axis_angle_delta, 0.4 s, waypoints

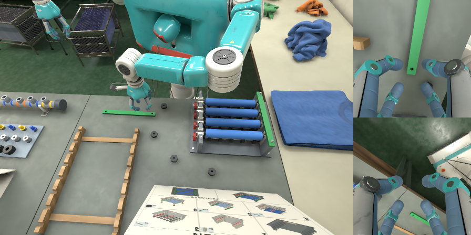R 303 -440 1001, 1 -1 -100, -23 97 -1, 40, tips 0 -27 123, 27 0 123, 0 27 123, -27 0 123. L 402 -2 842, -1 -1 -100, -28 -96 1, 40, tips 0 27 123, 26 0 123, 0 -27 123, -27 0 123. Base. Camera 753 337 1417, -50 -26 -83, -42 91 -3

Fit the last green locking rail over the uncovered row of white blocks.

right position: 0.0 0.0 0.0; rotation: 0.89 0.45 0.06 0.1; gripper: 4.1; thumb: 0.0 0.0 0.0; index: 0.0 0.0 0.0; middle: 0.0 0.0 0.0; ring: 0.0 0.0 0.0
left position: 2.0 -7.5 -1.9; rotation: 0.00 -0.03 -1.00 9.1; gripper: 4.0; thumb: 0.0 0.0 0.0; index: -0.1 0.0 0.0; middle: 0.0 0.0 0.0; ring: 0.1 0.0 0.0
base: 0.0 0.0 0.0
